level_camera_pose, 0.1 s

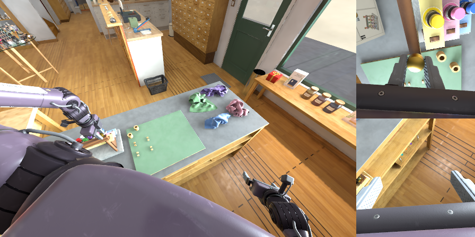R 369 602 107, 26 77 59, 91 0 -41, 110. L -437 590 335, 0 100 0, -16 0 99, 26. Base. Camera 835, 0 79 61, 100 0 0
R592651277526577559591500459110 L391647334500600500484500599026 B500500500

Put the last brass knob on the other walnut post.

L391647334500600500511500599041
